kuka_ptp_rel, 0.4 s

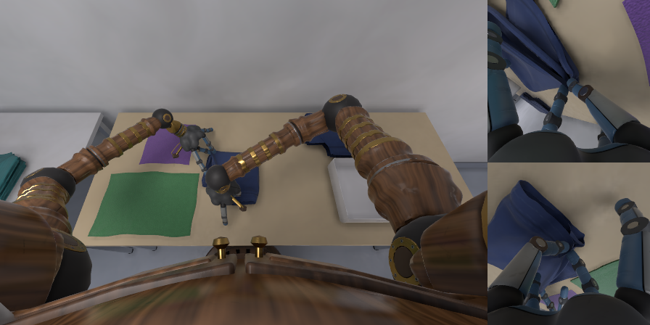R joints 13 67 -122 117 48 -79 27, 381 71 855, 12 0 -99, 1 100 0, 1, tips 0 -12 175, 115 0 177, -3 8 174, -116 0 177. L joints 58 55 -104 87 90 -62 -64, 624 151 846, -8 -58 -81, -5 81 -58, 0, tips 0 9 183, 139 0 163, 2 -11 184, -138 0 164. Torso joints 480. Base. Camera 101 0 1705, 47 -2 -89, -3 -100 0

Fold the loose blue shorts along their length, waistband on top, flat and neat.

R: PTP_REL {A1 0.01, A2 -0.15, A3 -0.17, A4 0.21, A5 -0.25, A6 -0.12, A7 0.28}
R: GRIP(0.0)
L: PTP_REL {A1 -0.14, A2 -0.03, A3 0.11, A4 -0.23, A5 0.06, A6 -0.03, A7 -0.13}
